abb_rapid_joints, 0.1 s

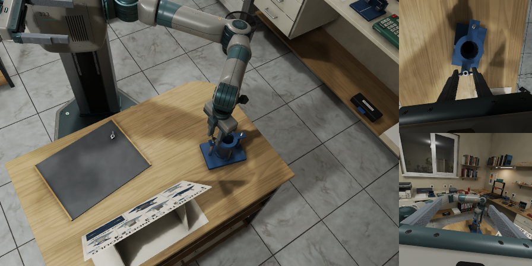R joints 74 13 -21 139 -97 72 35, 367 71 1361, 6 100 -7, 100 -6 -6, 128. L joints 81 70 -73 96 -92 99 144, 564 524 961, 0 0 -100, 88 48 0, 37. Torso joints 671. Base. Camera 1174 267 2052, -50 16 -85, 15 98 10
T_ROB_R: MoveAbsJ [74.4,13.2,-20.7,138.5,-97.4,71.6,35.4], vmax, fine, tool0;
T_ROB_R: g_MoveTo 128.0;
T_ROB_L: MoveAbsJ [81.0,70.3,-72.5,95.7,-92.2,98.9,143.6], vmax, fine, tool0;
T_ROB_L: g_MoveTo 36.9;
Set_torso [671.5];
Set_base [0.0,0.0,0.0];

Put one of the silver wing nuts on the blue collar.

T_ROB_L: MoveAbsJ [80.7,70.2,-72.6,95.4,-92.4,98.6,143.4], vmax, fine, tool0;
T_ROB_L: g_MoveTo 0.6;
